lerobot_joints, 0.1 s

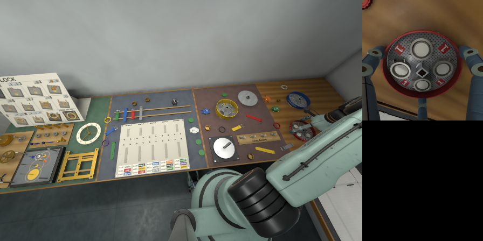R joints 65 59 69 10 49 16, 242 -579 821, 1 -1 -100, 5 -100 1, 134, tips 0 -75 148, 64 36 148, -65 37 148. Torso joints 280. Base. Head -6 63. Camera 35 203 1510, 45 -5 -89, -11 -99 0
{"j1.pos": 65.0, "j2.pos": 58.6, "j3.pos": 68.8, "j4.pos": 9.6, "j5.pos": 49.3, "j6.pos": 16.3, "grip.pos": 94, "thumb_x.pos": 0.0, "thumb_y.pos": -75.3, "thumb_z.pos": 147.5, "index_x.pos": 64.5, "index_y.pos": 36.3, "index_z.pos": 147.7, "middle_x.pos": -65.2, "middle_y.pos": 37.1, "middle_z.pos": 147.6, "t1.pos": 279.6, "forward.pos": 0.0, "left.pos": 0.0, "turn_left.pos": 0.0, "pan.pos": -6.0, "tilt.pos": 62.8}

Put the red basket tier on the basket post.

{"j1.pos": 65.1, "j2.pos": 56.9, "j3.pos": 69.4, "j4.pos": 9.3, "j5.pos": 50.3, "j6.pos": 16.5, "grip.pos": 84, "thumb_x.pos": 0.0, "thumb_y.pos": -62.7, "thumb_z.pos": 150.0, "index_x.pos": 47.0, "index_y.pos": 26.9, "index_z.pos": 151.1, "middle_x.pos": -47.2, "middle_y.pos": 27.5, "middle_z.pos": 151.3, "t1.pos": 279.6, "forward.pos": 0.0, "left.pos": 0.2, "turn_left.pos": 0.0, "pan.pos": -6.0, "tilt.pos": 62.8}
